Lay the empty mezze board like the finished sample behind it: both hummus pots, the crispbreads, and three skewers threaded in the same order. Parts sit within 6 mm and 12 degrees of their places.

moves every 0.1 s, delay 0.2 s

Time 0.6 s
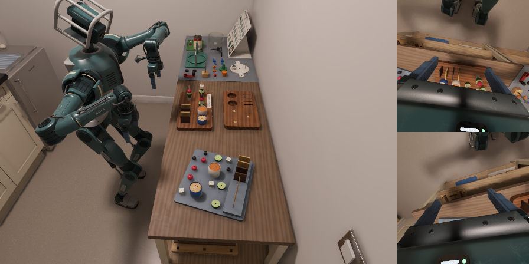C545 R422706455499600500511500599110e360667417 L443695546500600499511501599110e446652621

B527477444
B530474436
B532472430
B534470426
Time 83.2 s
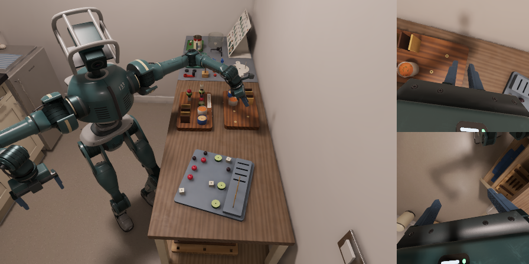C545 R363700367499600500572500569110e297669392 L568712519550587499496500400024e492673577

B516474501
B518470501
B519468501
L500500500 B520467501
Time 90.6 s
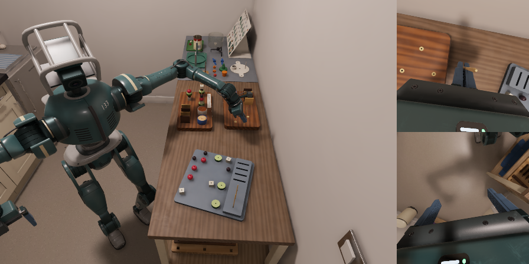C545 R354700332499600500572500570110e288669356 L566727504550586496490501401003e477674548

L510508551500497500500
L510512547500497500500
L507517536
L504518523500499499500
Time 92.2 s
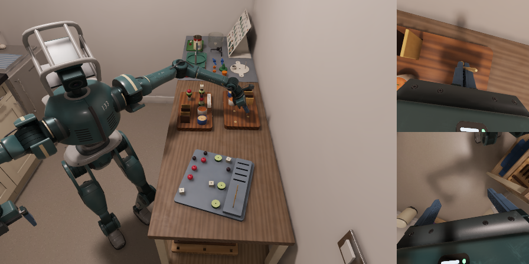C545 R354700332499600500572500570110e288669356 L575737535551586498496500400003e475675550

L501506500
L500504500
hold
hold
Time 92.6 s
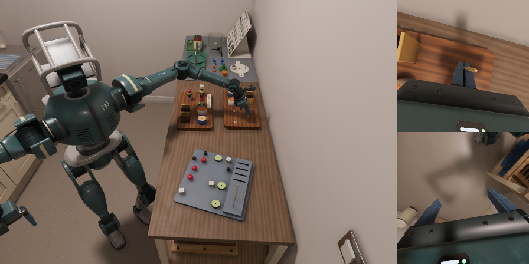C545 R354700332499600500572500570110e288669356 L577740535551586499496501400003e477675548

hold
hold
hold
L499500499
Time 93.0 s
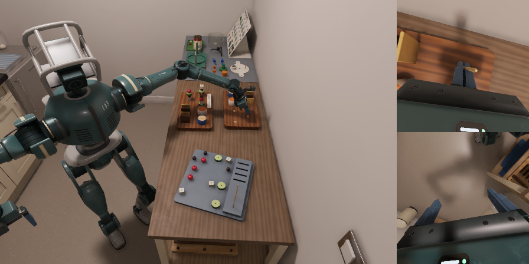C545 R354700332499600500572500570110e288669356 L577740535551586499496501400003e477676547

hold
L499500499500500501500
hold
hold
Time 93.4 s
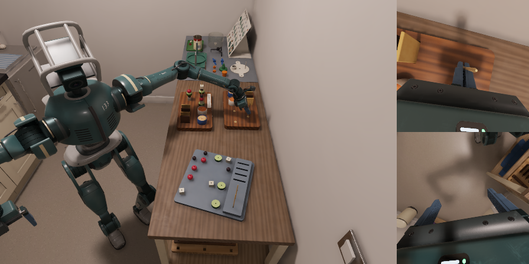C545 R354700332499600500572500570110e288669356 L577740535551586499496501400003e477676548

hold
L499505499
L499510499
L499511499
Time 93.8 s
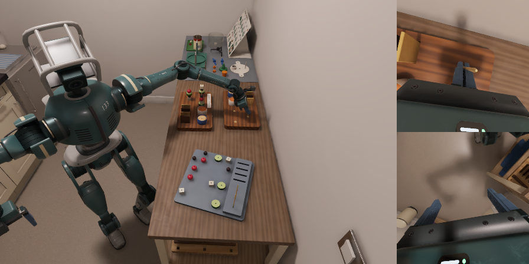C545 R354700332499600500572500570110e288669356 L577740535551586499496501400003e477676547

L499509499
hold
hold
hold
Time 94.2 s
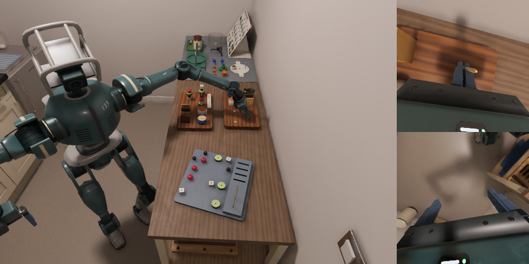C545 R354700332499600500572500570110e288669356 L577744535551586499496501400003e478676547

L499501499500500501519
hold
hold
hold
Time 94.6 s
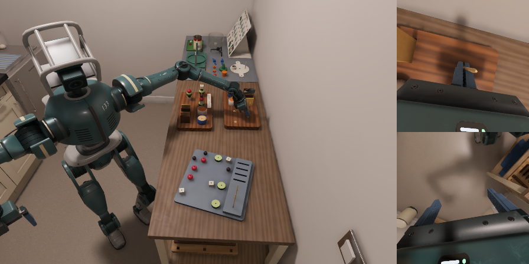C545 R354700332499600500572500570110e288669356 L577744535550586499496501400008e478676546

hold
hold
L496496500
L487490500
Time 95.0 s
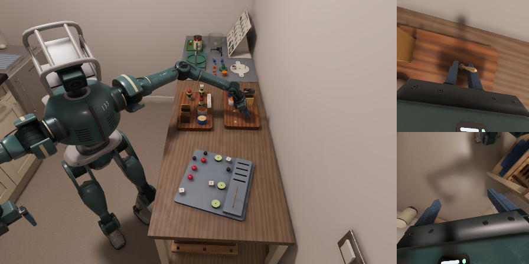C545 R354700332499600500572500570110e288669356 L577744535550587499496501400022e478676546

L476486497
L468485490500502500500
Re500499500 L464486479500504500500e473501522
L464489467500505500500e478503516
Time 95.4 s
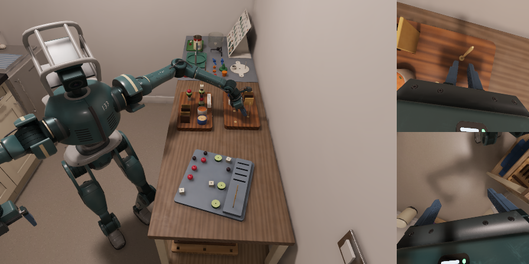C545 R354700332499600500572500570110e288669356 L570740533550587499496501400022e473675552

L469492456499507500515
L475494450500509501500
L482495447500509501500
L487495444500509500500
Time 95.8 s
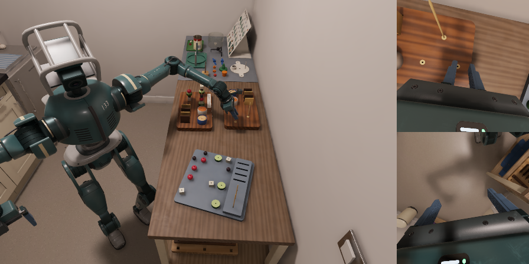C545 R354700332499600500572500570110e288669356 L556735518550586494487501401031e464675559

L490496444500509500500
L490495444499510501500
L490495444499510501500
L490496444500509500500
